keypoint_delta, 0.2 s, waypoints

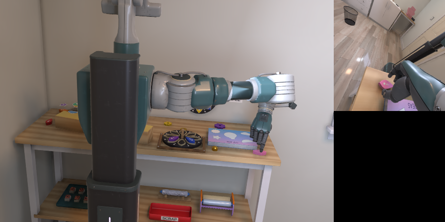R 425 603 1272, 0 100 0, -38 0 -92, 23, tips 15 21 125, 15 73 125, 6 44 74, -10 40 66, -21 39 59. Base. Camera 639, 2 34 94, 100 -5 0

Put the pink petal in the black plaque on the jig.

R500508499499500498501500506t500500500i500499500m500500500r500500500l499501499 B500500500
